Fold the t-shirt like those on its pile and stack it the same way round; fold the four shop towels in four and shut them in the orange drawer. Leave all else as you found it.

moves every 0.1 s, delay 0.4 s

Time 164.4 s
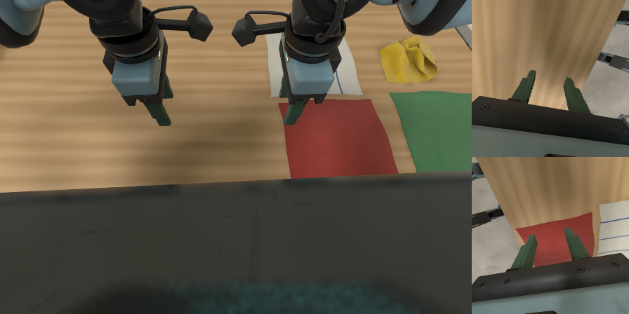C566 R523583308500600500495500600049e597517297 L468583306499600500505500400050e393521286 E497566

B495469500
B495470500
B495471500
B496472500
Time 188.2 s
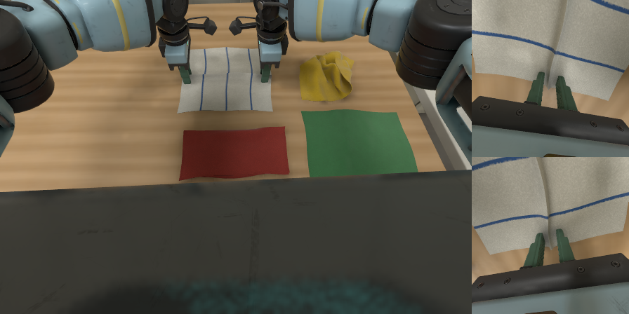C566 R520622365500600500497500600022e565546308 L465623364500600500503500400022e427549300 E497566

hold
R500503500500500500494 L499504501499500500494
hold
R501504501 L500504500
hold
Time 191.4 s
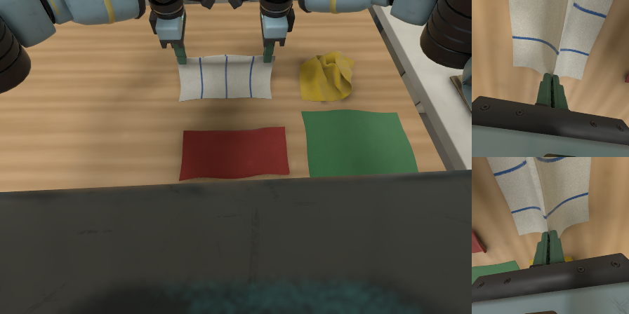C566 R520606366500600500497500600002e568537307 L465606364499600500502500400002e425540300 E497566

R499482507500498499500 L500482503501498500500
R500494499503499500500 L499494497503499500500
R501507491506500500500 L500507490506500501500
R502515486507500501500 L501514486507500501500
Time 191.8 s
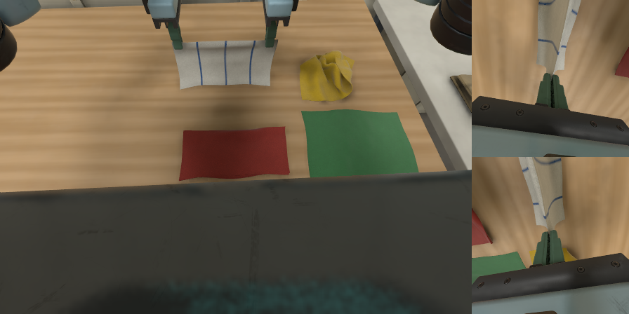C566 R520595368500600500496500600002e567532307 L464596365500600499504499400002e426534300 E497566

R501516484507500501500 L500515485507500500500
R501516484508500500500 L500516484508500500500e476497493
R501516485508500500500 L500516484508500500500e479497493
R501516484509499501500 L501515485509500500500
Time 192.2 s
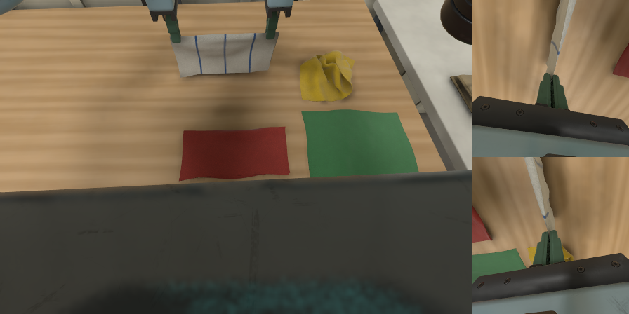C566 R520592367501600505494495600002e570529307 L465593364499600504505504400002e422532299 E497566

R501515484509499501500 L501516485509500501500
R501514484509500500500e513495496 L501514484509500501500
R501514485509500500500 L500514484509500501500
R501514484509500500500 L500513484509500501500
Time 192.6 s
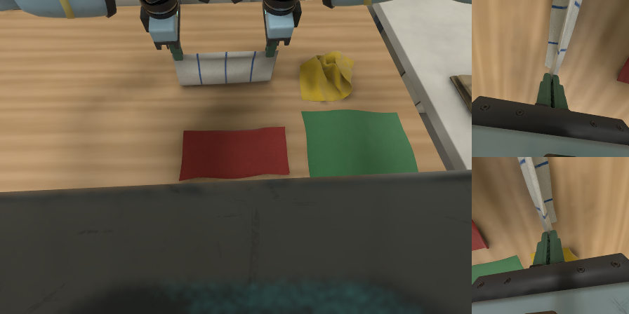C566 R520599361500599516495484598002e580528305 L465600357499599516505516401002e411532296 E497566

R501512483509500501500 L501513484509500500500
R501512482509500501500 L501513483509500500500
R501513482508500500500 L501513482509500501500
R501512482508500500500 L500512482508500501500
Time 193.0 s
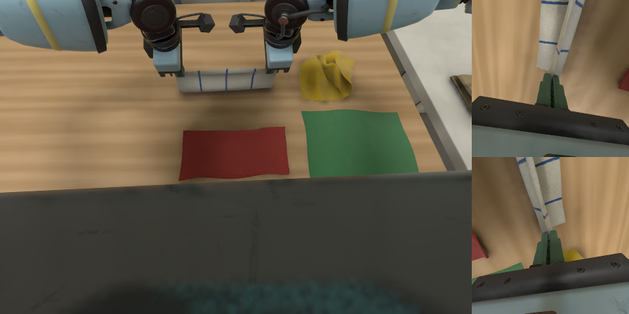C566 R521606353499595530494470595002e586527304 L465606350498596529505529405002e404532293 E497566

R501512482508500500500 L500512482508500501500e496505498
R501511482508500500500 L501511482508500500500e498505499
R501510482508500500500 L501510482507500500500
R501509485506500500500 L500509484506500501500
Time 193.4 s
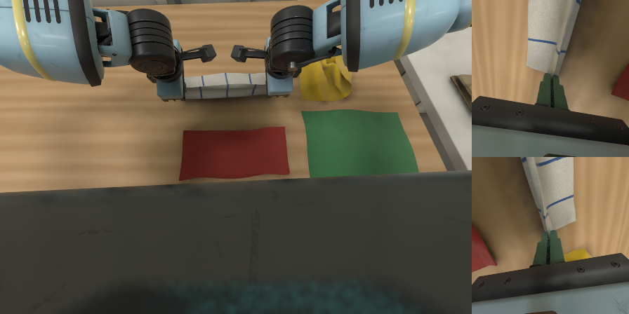C566 R521611345498591542495458590002e589528303 L466611342497591542505542410002e401535291 E497566

R500505489504500501500e500504500 L501505489505500501500
R500503494502500500500e498500501
L500501499
R500501500500500500500
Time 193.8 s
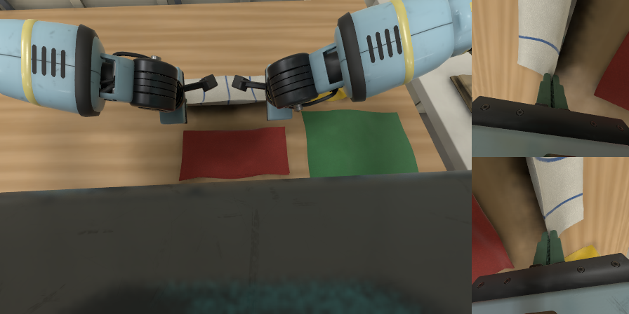C566 R522616337498585553495447585002e590532303 L466616334497585552504552415002e399538291 E497566

hold
hold
R500500500500500500510 L500500500500500500510
R500499500500500500516 L500499500500500500516
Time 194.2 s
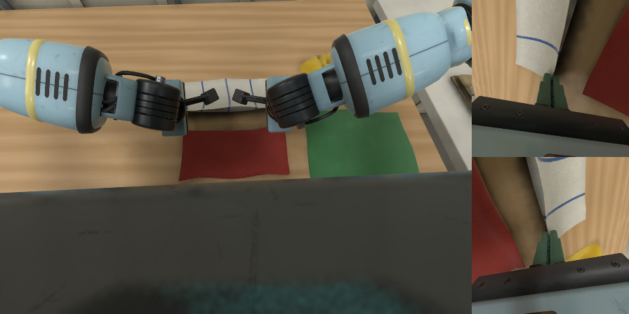C566 R522617334497583556495444583002e590532303 L466618331496583556504556417002e399539291 E497566

R500498500 L500498500
R500497500 L500497499
R500494497 L500494497
R501490494 L500490494
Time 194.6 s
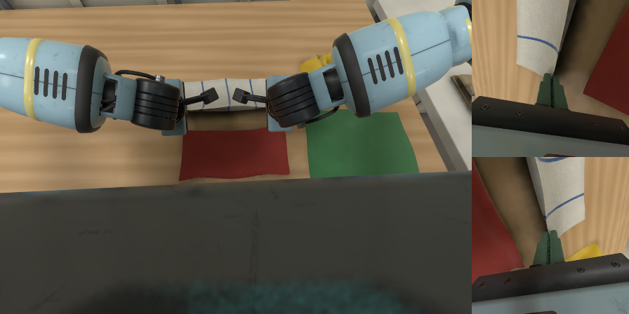C566 R522617334497583556495444583008e590532303 L466617331496583556504556417008e399539291 E497566

R501486492 L501485492
R500482491 L501482491
R500478491 L501478491
R500477491 L500477491e498484497
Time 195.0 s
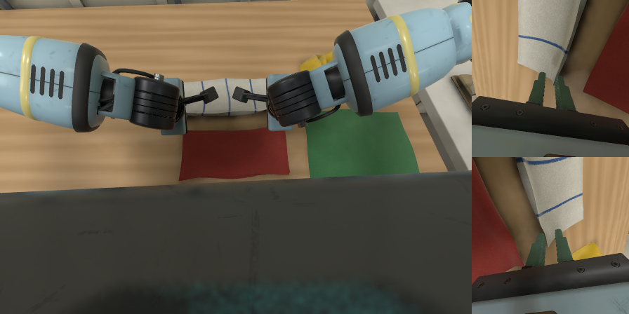C566 R522615334497583556495444582018e590531303 L466616330496583556504556417018e399538290 E497566

R500485495 L500485495
R500495498
L500501500
hold
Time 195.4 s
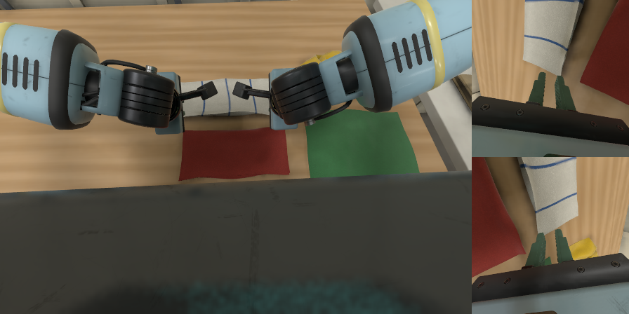C566 R522608330497583556495444582018e592527301 L466608326496583556504556417018e397534289 E497566

R500500500500500500522 L500499500500500500522
R501498496497501500500 L501497497497500499500
R501496492493501500500 L501495493493500499500
R502493487489501500500 L501493488489501500500
